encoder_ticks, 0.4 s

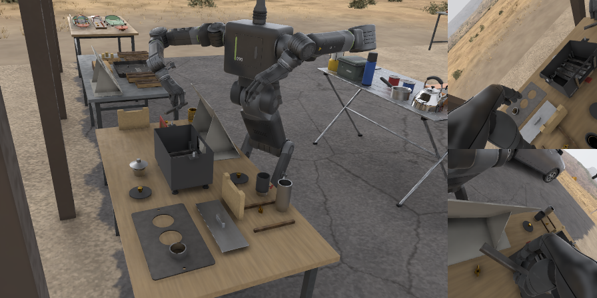R joints 64 72 -81 118 108 -59 -62, 311 -226 237, 0 -1 -100, -11 99 -1, 8, tips 15 34 124, 24 58 125, 7 58 125, -10 43 56, -22 42 51. L joints -36 113 39 99 125 -55 -28, 454 338 445, 0 0 -100, -70 71 0, 96, tips 15 12 123, 21 -106 124, 4 -106 125, -13 -107 122, -28 -104 102. Torso joints 380. Base. Camera 1535 970 883, -72 -53 -45, -61 79 4
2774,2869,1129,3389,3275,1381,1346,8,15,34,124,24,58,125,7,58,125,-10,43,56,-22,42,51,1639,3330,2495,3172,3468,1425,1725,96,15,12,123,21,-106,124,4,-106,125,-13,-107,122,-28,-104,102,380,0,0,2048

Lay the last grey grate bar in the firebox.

2805,2712,1123,3340,3090,1469,1708,0,18,58,114,22,46,120,5,46,119,-10,42,56,-21,42,51,1638,3330,2495,3172,3468,1425,1724,96,15,12,123,21,-106,124,4,-106,125,-13,-107,122,-28,-104,102,380,0,0,2048
